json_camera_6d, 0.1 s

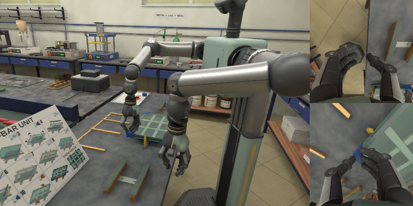R -131 141 1050, -4 94 35, 87 -14 47, 12, tips 0 -24 145, 23 5 146, 0 5 146, -23 6 146. L 69 232 702, -2 93 35, -94 -14 31, 22, tips 0 21 145, 23 -19 147, 0 -19 146, -23 -18 146. Base. Camera 1456, 3 -93 -36
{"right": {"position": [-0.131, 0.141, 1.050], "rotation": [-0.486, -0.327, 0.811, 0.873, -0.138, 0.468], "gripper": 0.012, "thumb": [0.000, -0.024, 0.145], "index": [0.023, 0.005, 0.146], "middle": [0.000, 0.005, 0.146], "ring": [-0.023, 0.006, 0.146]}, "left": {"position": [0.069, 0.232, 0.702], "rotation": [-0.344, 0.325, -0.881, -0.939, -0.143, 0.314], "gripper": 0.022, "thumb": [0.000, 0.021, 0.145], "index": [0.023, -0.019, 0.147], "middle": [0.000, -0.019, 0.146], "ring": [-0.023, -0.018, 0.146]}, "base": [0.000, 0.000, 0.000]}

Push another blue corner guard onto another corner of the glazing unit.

{"right": {"position": [-0.129, 0.138, 1.051], "rotation": [-0.486, -0.331, 0.809, 0.874, -0.171, 0.455], "gripper": 0.017, "thumb": [0.000, -0.020, 0.145], "index": [0.023, 0.017, 0.147], "middle": [0.000, 0.017, 0.147], "ring": [-0.023, 0.018, 0.147]}, "left": {"position": [0.071, 0.231, 0.703], "rotation": [-0.344, 0.324, -0.881, -0.939, -0.143, 0.314], "gripper": 0.021, "thumb": [0.000, 0.020, 0.144], "index": [0.023, -0.018, 0.146], "middle": [0.000, -0.019, 0.147], "ring": [-0.023, -0.019, 0.146]}, "base": [0.000, 0.000, 0.000]}
